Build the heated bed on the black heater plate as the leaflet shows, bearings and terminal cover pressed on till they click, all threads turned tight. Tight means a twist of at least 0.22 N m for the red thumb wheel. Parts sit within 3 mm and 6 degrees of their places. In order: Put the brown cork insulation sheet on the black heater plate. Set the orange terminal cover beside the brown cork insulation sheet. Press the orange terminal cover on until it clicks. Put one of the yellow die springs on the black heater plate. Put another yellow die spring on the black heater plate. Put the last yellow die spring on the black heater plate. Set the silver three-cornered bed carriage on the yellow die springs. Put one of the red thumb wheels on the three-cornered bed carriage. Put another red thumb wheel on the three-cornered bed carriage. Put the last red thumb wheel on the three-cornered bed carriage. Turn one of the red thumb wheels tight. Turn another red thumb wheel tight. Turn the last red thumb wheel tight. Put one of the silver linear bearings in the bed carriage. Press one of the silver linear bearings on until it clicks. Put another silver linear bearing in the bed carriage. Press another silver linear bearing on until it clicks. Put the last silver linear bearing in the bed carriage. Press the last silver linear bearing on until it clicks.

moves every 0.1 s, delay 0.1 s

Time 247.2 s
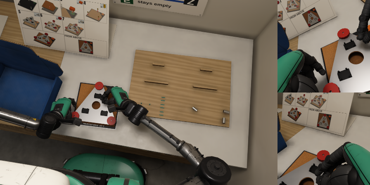C572 R461768326432573496493500600000t515541624i524551626m506551625r490541566l479539560e555707250 L430767315511599498504498400028t515483625i515423626m506456574r490460566l478461559e348681302

R503509495499502507500t501514495i498493497m499494497 L499499494501496511500
R501508497t500503499i499497499m500499500r500500497l501501497
R500508498t500501499i499498499m501500500r500500497
R499506499t501502499l500500498
R499503500r500501498l500501498
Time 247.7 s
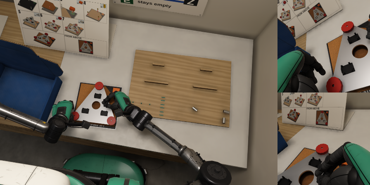C572 R462773324425567497496501600000t515542624i524550625m506550625r490541561l479540555e555708247 L429767312498600500509500400028t515483625i515423626m506456574r490460566l478461559e357682305

Rl500501499
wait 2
R500500500r499500500l500500501
hold
R500500499
R500500498
hold
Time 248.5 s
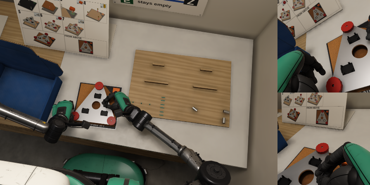C572 R462773324426567497496500600000t515542624i524550625m507550625r490541560l478541555e555709247 L429767312498600499509500400028t515483625i515423626m506456574r490460566l478461559e357682305

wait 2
Lt500501500i500499500m500500501
Lt500507501i502491501m499499512
Lt500517501i504481501m498486535
Lt500525499i506479500m499463546
Lt500523497i506483498m501443536
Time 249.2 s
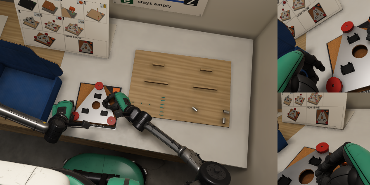C572 R462773324426567497496500600000t515542624i524550625m507550625r490541560l478541555e555709247 L429767312498600499509500400049t515494626i518409627m505451599r490460566l478461559e357682305

Li505489497m502457517
Lm501473502
Lm500488499
hold
Lm500497500
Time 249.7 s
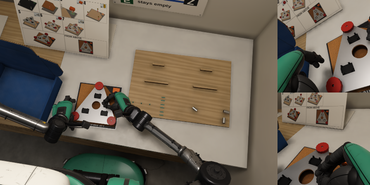C572 R462773324426567497496500600000t515542624i524550625m507550625r490541560l478541555e555709247 L429767312498600499509500400096t515512623i524395624m506395625r490460566l478461559e357682305

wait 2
R500501500
R500504500
R500506500
R500508499
R501510499t500503499i500499500
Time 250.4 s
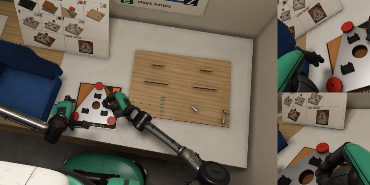C572 R462774324425566497496500600000t515541624i524550625m506549623r490541560l478541555e554709247 L429767312498600500509500400096t515513623i524395624m506394625r490460566l478461559e357682305

hold
R501511498
Ri499498499
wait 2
R502511498m499501502
hold
R502511498498500499500t500503499
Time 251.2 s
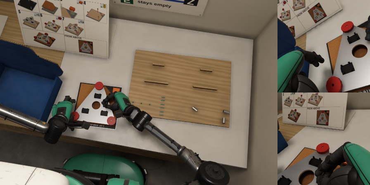C572 R462774324425566497496499600000t515541624i523550625m506549622r490541560l478541555e554710247 L429767312498600500509500400096t515513623i524395624m506394625r490460566l478461559e357682305

hold
Rm500502502
hold
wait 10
L502500501500499499500t500489502i500511502m500506501
L502500502500498498500t500483502i500516502m500512501
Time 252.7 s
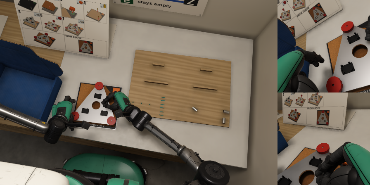C572 R462774324425566497495499600000t515541624i523550625m506549622r490541560l478541555e554709248 L429767312498600500509500400096t515512623i524395624m506394625r490460566l478461559e357682305

L502501502500497499500t500484501i500515501m500512500
L501501501500496500500t500489500i500511500m500511500
L501500501500496500500t500490500i500511500m500511500
L501500501500495500500t500487500i500511500m500512500
L500500501500495500500t500494500i500504500m500512500
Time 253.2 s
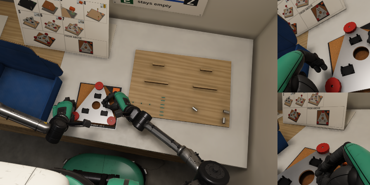C572 R462774324425566497495499600000t515541624i523550625m506549622r490541560l478541555e554709248 L430767312500600500516500401061t515491625i524417626m506413626r490460566l478461559e358684306

L500500501500496500500t500497500i500505500m500505500
L500500501500496500500t500498500m500505500
L501500501500496500500t500497500m500504500
L501500501500496500500t500499500m500502500
L501500501500496500500t501494499i500504499m500504499r500500499l501500499
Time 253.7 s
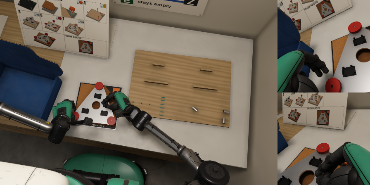C572 R462774324425566497495499600000t515541624i523550625m506549622r490541560l478541555e554709248 L430767312500600500524500403045t515483625i524424626m506423626r490460566l478461559e359685306

L500501501500496501500t500499500i500500499m500501500r500500501l501500500
L500501501500496500500i500499500
L500500501500496500500r500500501
L500500501500495500500
L501503501500495500500e506501502
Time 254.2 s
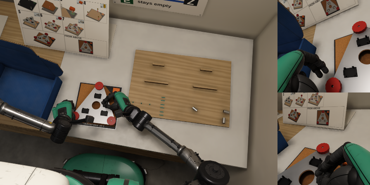C572 R462774324425566497495499600000t515541624i523550625m506549622r490541560l478541555e554709248 L429767312500600500531500405043t515482625i524424625m506425626r490460566l479461559e361687306

L501507501500496500500
L501509501499496500500
L500510501499496500500
L500510501500496500500
L500510501500496500500t500496500i500503500m500503500
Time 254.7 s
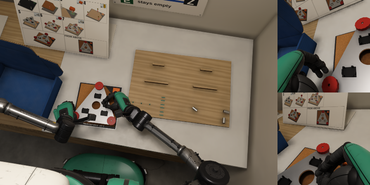C572 R462774324425566497495499600000t515541624i523550625m506549622r490541560l478541555e554710248 L430771312500600500539500408043t515482625i524424625m506425626r490460566l479461559e363689307

L501507501t500494500i500505500m500506500
Li500505500
Lt500495500i500505500m500506500
L500500501t500501500i500505500m500501500
Rm500501502 Li500505500
Lt501494499i500501500m500503499r500500499
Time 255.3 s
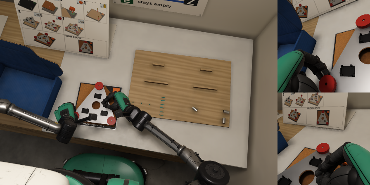C572 R462774324425566497495499600000t515541624i523550625m506549622r490541560l478541555e554709248 L430773312500600500541500409034t515479625i524431626m506430626r490460566l479461559e364691306

Lt501488498i500503499m500506498r500500497l500500498
L500500500500504500500m500505498
L500500501500523500500t501489498i499504499m500505498r500500497l501500497e488485499
L501500502500544500500t500489498i499505499m500506498r500500497
L501500501500554500500r500500497l501500498e458479487
L501500500500557500500t500487497r500500497l500500498e446495475
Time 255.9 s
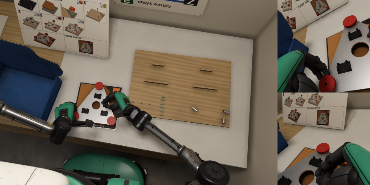C572 R462774324425566497495499600000t515541624i523550625m506548622r490541560l478541555e554710248 L430773313500600500510500401032t516477625i524431625m506431625r490460563l479461556e359686306

L501500500500557500500t500485497i499506499m500507498r500500497l500500498e446500470
L500500500500557499500t501485496l500500498e458497472
L501500500499558499500i499507498r500499497l500499498
L502500500499554498500m500508497l500499498
Rm500502502 L502499501500537498500t500486497
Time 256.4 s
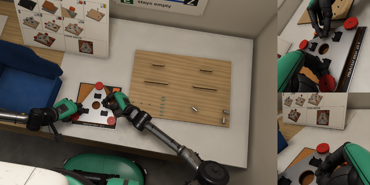C572 R462774324425566497495499600000t515541624i523550625m506548622r490541560l478541555e554709248 L430774312498600500419498441031t515476624i523430626m506430626r490460559l479460553e338680295

L501499501500519499500
L501499500500511500500r500499499l500499499
L500499501500509500500
L500499501499509500500e513487505
L501499501499509500500r499499499e508494503
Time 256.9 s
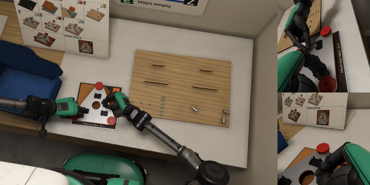C572 R462774324425566497495499600000t515541624i523550625m506548622r490541560l478541555e554710248 L430774312500600501402500479031t514477624i523431625m506431625r490459557l478459551e347666300

L501500501500509500500e502500501
Re499503499 L501499501501509500500e497505499
L501499501500509500500
L501499501500509500500
L501499501500509500500
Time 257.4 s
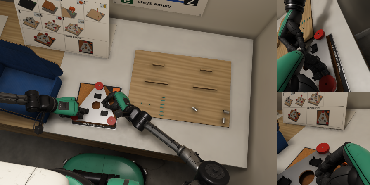C572 R462774324425566497495499600000t515541624i523550625m506549622r490541560l478541555e554710248 L430774312499600500400499496031t515477624i523431625m506431625r490458556l478459551e347667300

L501499501500510500500
L501500501500520500500e487533492
L501500501500533500500
L500499501500542500500
L501500501500549500500
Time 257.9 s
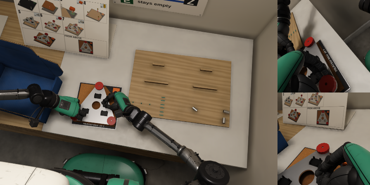C572 R462774324425566497495499600000t515541624i523550625m506549622r490541560l478541555e554710248 L430773312499600500404499528031t515477625i523431625m506431625r490458556l478459551e342681298

L501500501500554500500
L501500501500557500500e542509519
L501500501500558500500
L501500501500557501500e548499516
L500500500500551501500
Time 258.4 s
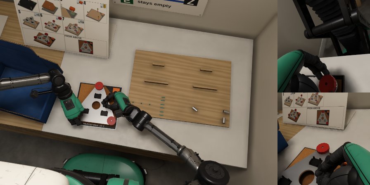C572 R462774325425566497495499600000t515541624i523550625m506548622r490541560l478541555e554710248 L430773312501600501470500595031t515477625i523431625m506431625r490458556l478459551e359688305

L500500501500532501500
hold
hold
hold
Lt498485496m501507498r500499500
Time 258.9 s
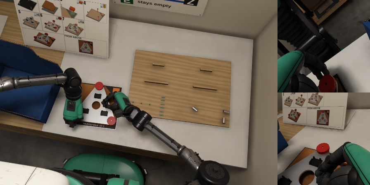C572 R462774324425566497495499600000t515541624i523550625m506548622r490541560l478541555e554710248 L430773312501600500518500598031t515477625i523431625m506431625r490458556l478459551e370688308

hold
hold
hold
L501500502t500490498i500505499m500505499
Lt500497500i500501500m500502500
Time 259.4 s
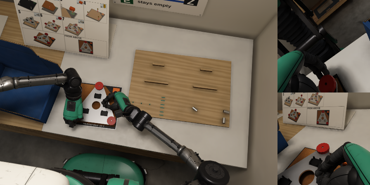C572 R462774324425566497495499600000t515541624i523550625m506548622r490541560l478541555e554710248 L430773312500600500518500598031t514477624i524431625m507430626r490457556l478459551e370688308

Lt500501500i500499500m500499500
Lt500502500i499499500
R502512498 Lt500502500i499498500m500498500
Lt500503500i500498500m500498500
Lt500504500i500496500m500497500
Lt500503500i500497500
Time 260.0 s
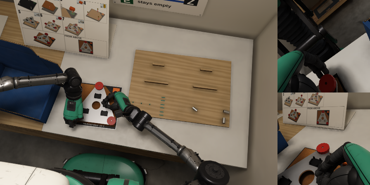C572 R461774325425566497495499600000t515541624i523550625m506548622r490541560l478541555e554710248 L430773312500600500518500598038t514480625i524427625m507427626r490457556l478459551e370688308

Li500499500r500502502l500501502
Lt501500500m500499499r500501504l500501503
Rm500502503 L500499500500495500500
L500495500500475501500r500501506l501501505e482496497
L499493500499454501500e463495491
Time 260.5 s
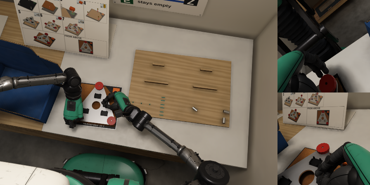C572 R462774325425566497495499600000t515541624i523550625m506548622r490541560l478541555e554710248 L430773312500600500511500599042t515482625i524426625m507425625r490459560l478460554e370688308

L499494501499444500500r500501505l501501504e453495486
L499496501499443499500r500500502l500500502e452495482
L500498501500443500500r500500502l500500502e454494479
L501499501500445500500
L501500501500450499500e468486482
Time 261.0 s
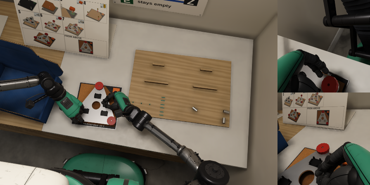C572 R462774325425566497495499600000t515541624i523550625m506548622r490541560l478541555e554709248 L430771312498600500417499555042t515482624i524426625m507425625r490460566l479461560e345684299

L500500501500456499500
L500500501500462499500e493473496
L501500501500469499500e501472501
L501500501500475500500e498484499
L501500499499478500500e491507493
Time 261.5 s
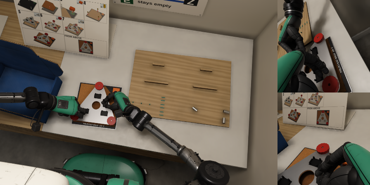C572 R462774325425566497495499600000t515541624i523550625m506548622r490541560l478541555e554709248 L430771313499600500400499497042t515482624i524426625m507425625r490460566l479461560e340674297

Rm500503503 L501500500500478500500e482524486
Rt500503499 L500500501500474500500
L499501502500466501500
L500500503501460501500
L500500503501454500500
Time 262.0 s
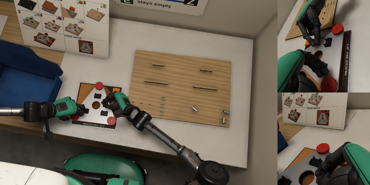C572 R462774325425566497495499600000t515541624i523550625m506548622r490541560l478541555e554710248 L430771312499600499414498448042t515482624i524426625m507425625r490460566l479461560e333685290

L500500503501448500500
L500501502501445501500e527533511
L501502502501444501500
L501505502501443501500e546532518
Rt501502499 L501509501500443501500t500499500i500501500e550532515
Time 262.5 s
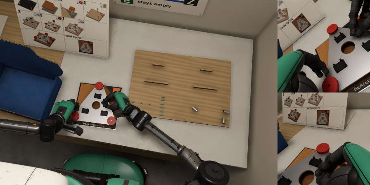C572 R462774325425566497495499600000t515541624i523550625m506548622r490541560l478541555e554709248 L430771313501600499494500400042t515482624i524426625m507425625r490460566l479461560e341703291

L501507500500458502500t500495500i500505500m500505500e539525508
L501504499500480502500i500505500
Rt500503499 Lt500495500i500505500
Lt500501500i500505500m500505500
Li500501500
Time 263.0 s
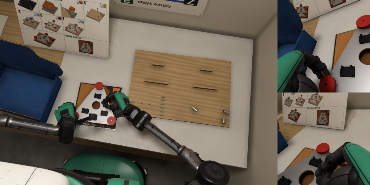C572 R462774325425566497495499600000t515540624i523550625m506548622r490541560l478541555e554710248 L430773312500600500542500409034t515479625i524431626m507429625r490460566l479461560e356713294

L500501501t500498500i500501500m499500500
Lt501491498i500503499m500500499r500500499l500500499
Lt501486498i499506499m500503499r500500497l500500497
Lt501488498m500504499l501500497
Lm500505499r500500497
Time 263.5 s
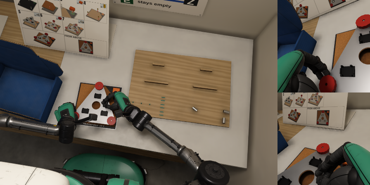C572 R462774325425566497495499600000t515540624i523550625m506548622r490541560l478541555e554710248 L430773312500600500541500409032t515477624i524431626m506430625r490460564l478461558e356713295

L501500502500514500500r500500497l501499498
L502499503500537499500t501489497i499507498l501500498
L502499503500552499500r500500497l500500498e459466494
L502499502500556499500t501487497r500500497l500500498
L502499501500557499500t501485497l500500498e462464487
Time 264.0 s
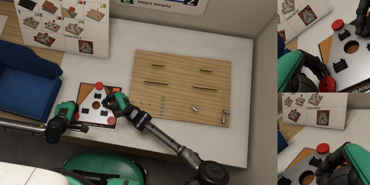C572 R462774325425566497495499600000t515540624i523550625m506548622r490541560l478541555e554710248 L430773313500600500488500401031t515479624i523433625m506432625r490460560l479460555e346706293

L502499500500557499500t501483496m500505498r500499497l500499498
L501499500500556499500t501483497l500499498
L501500500499553499500i499507498e497461507
L502499500499544499500t502485497r500499499l500499499
L502498502500528499500
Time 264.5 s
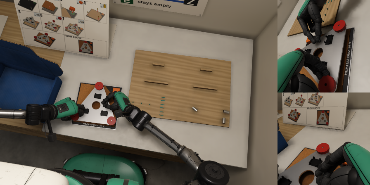C572 R461774325425566497495499600000t515540624i523550625m506548622r490541560l478541555e554710248 L430774312499600500410499457031t514477624i524432625m506431625r490459557l478459552e334687291

Rm500503503 L502499501500516499500
L502499500499512499500r499498499e517474513
L502499500499512500500
Re498504499 L501499501500511500500e526469514
Re498504499 L501499501500511500500e519480509
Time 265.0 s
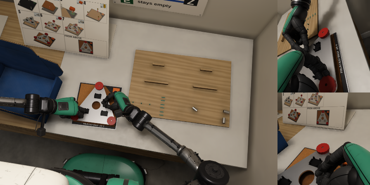C572 R461774325425566497495499600000t515540624i523550625m506548622r490541560l478541555e554710248 L430773312500600500401500486031t515478624i523432625m506431625r490457556l478458551e343671298

L502500502500511500500
L501499501500511500500
L501499501500511500500t499484497
L501500501500515501500
L501500501500528501500e490538493
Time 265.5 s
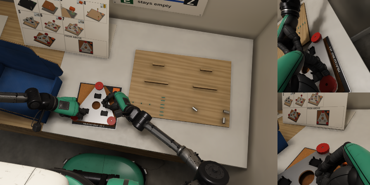C572 R461774325425566497495499600000t515540624i523550625m506548622r490541560l478541555e554710248 L430773312500600500400500506031t516478625i524432625m506432625r490457556l478458551e344672299

L500500501500540500500
L499500501499548500500t498484496
L500500501499554500500e532515517
L501500501499557500500
L501500501500557500500e545504519
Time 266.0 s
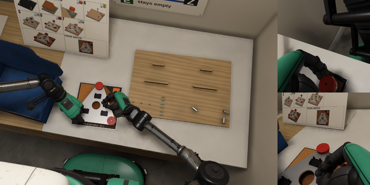C572 R461774325425566497495499600000t515540624i523550625m506548622r490541560l478541555e554710248 L430773312500600500436500576031t515477624i524432625m506431625r490457556l478458551e348687301

Rt500504499 L500500501500557501500
L500500501500557501500e548498514
L501500501500541501500
L501499501500518502500
Rt500503499
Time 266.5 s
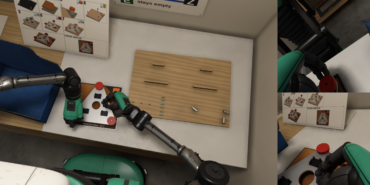C572 R462774325425566497495499600000t515541624i523550625m506548622r490541560l478541555e554710248 L430773312501600499517500599031t515477624i524431625m506431625r490457556l478458551e370688308

L500500501500501501500
hold
Lt499487497i499507498
Lt500494499i500503499m500503499
Lt500501500i500499500m500499500
Lt500501500
Lt500502500i500498500m500498500
Lt500502500i500498500m500498500
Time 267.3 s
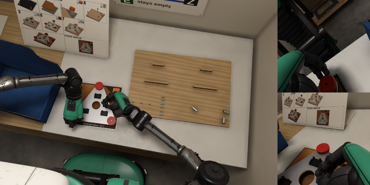C572 R462774325425566497495499600000t515541624i523550625m506548622r490541560l478541555e554710248 L430773312500600500519500598035t515479625i524430625m506429625r490457556l478458551e371688309

Lt500504500i500496500m500496500
Lt500503500m500497500r500501501l500501501
Lr500501502l500502504
Lr500502506l500501503
L500500501500499500500t500499500r500501504l501502503
L500497501500483500500l501501504
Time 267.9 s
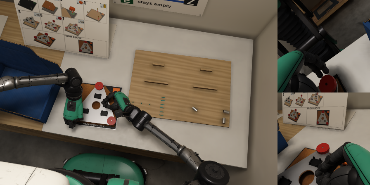C572 R462774325425566497495499600000t515541624i523550625m506548622r490541560l478541555e554710248 L430773312500600500519500598042t515482625i524426625m506425625r490459559l478460554e371688309

L500494501500461500500r500502503l501501504
L499494501500447500500r500502503e456497488
L499495501500443500500r500501503e453493484
L500497501500443500500l500500501e454493481
L501499501500443499500r500499501
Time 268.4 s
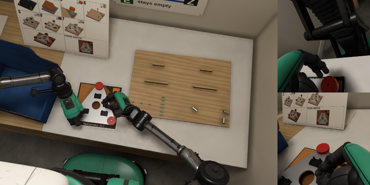C572 R461774325425566497495499600000t515541624i523550625m506548622r490541560l478541555e554710248 L430771312499600500453499588041t515481625i524426625m506425625r490461564l478461559e355686304

L501500501500448499500r500499501e464489480
L501499501500454499500r500499501
L501500502500459500500e487474493
L501500501500466499500r500500501
L501499501500473499500e498480499
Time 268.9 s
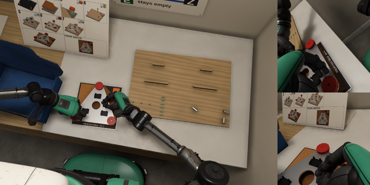C572 R461774325425566497495499600000t515541624i523550625m506548622r490541560l478541555e554710248 L430771312498600500401498517041t515481625i524426625m506425625r490460565l478461559e340679296

L501500499500476500500e493498495
L501500499499477500500e485518488
L500500501500476500500
L499501502500469500500
L500501503501462500500
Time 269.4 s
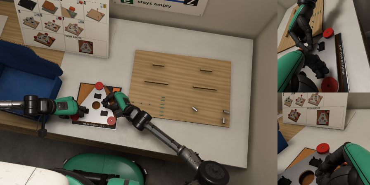C572 R461774325425566497495499600000t515541624i523550625m506548622r490541560l478541555e554710248 L430771312499600499404499471041t515481625i524426625m506425625r490460566l478461559e335681292

L500500503501456501500
L500500502501449501500
L501500502501445500500e523534509
L501501502501443500500
L501504501500443501500e543534517
